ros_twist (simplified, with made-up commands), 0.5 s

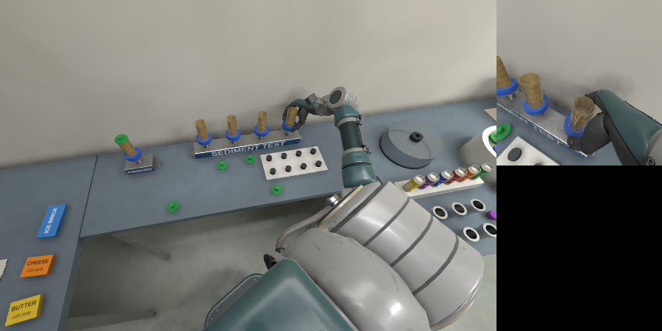R 462 -531 100, 17 40 -90, 93 -35 2, 46, tips 14 14 124, 24 75 125, 7 76 126, -10 43 56, -22 42 51. Base. Head -38 58. Camera 106 -49 709, 42 -33 -85, -62 -78 0

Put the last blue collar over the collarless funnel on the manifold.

twist: {linear: {x: 0.000, y: 0.000, z: 0.000}, angular: {x: 0.00, y: 0.01, z: -0.32}}
gripper: {position: 0.031}
thumb: {thumb_x: 0.000, thumb_y: 0.000, thumb_z: 0.000}
index: {index_x: 0.000, index_y: 0.000, index_z: 0.000}
middle: {middle_x: 0.000, middle_y: 0.000, middle_z: 0.000}
ring: {ring_x: 0.000, ring_y: 0.000, ring_z: 0.000}
little: {little_x: 0.000, little_y: 0.000, little_z: 0.000}
cmd_vel: {linear: {x: 0.000, y: 0.000}, angular: {z: 0.000}}
head: {pan: 0.00, tilt: 0.00}
